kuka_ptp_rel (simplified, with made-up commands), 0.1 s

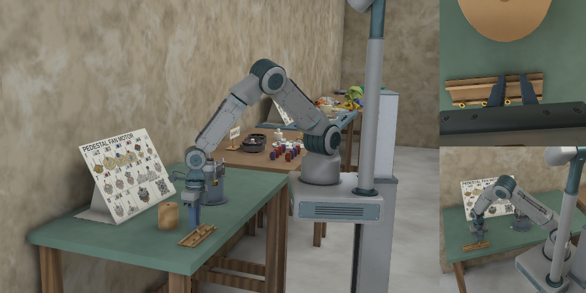R joints -48 46 -21 103 27 36 29, 501 271 852, 1 0 -100, -32 -95 0, 22. Torso joints 549. Base. Camera 305 1854 1450, 7 -98 -21, -100 -7 1

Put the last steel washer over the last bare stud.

PTP_REL {A1 0.10, A2 0.16, A3 0.13, A4 0.03, A5 0.09, A6 -0.21, A7 -0.09}
